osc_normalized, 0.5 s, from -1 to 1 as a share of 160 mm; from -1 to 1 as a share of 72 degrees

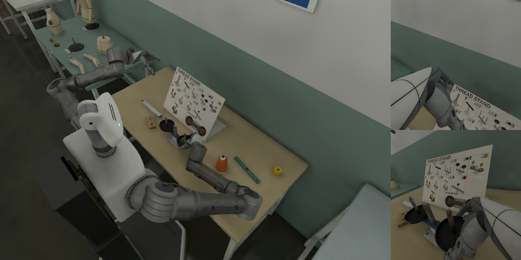R 484 109 80, -18 65 -74, 97 26 0, 60, tips 10 0 134, 17 102 136, 7 49 68, -11 47 60. L 562 432 393, 51 -57 -64, -74 -67 1, 74, tips 9 10 133, 16 -112 134, 7 -47 80, -11 -43 71. Base. Camera -43 -554 1192, 43 47 -77, 74 -68 0

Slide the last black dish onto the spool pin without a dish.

[0.000, 0.000, 0.000, 0.000, 0.000, 0.000, -0.22, -0.002, -0.115, -0.009, -0.002, 0.101, -0.008, 0.000, 0.000, 0.000, 0.000, 0.000, 0.000, 0.000, 0.000, 0.000, 0.000, 0.000, 0.000, -0.41, 0.000, 0.000, 0.000, 0.000, 0.000, 0.000, 0.000, 0.000, 0.000, 0.000, 0.000, 0.000, 0.000, 0.000, 0.000]
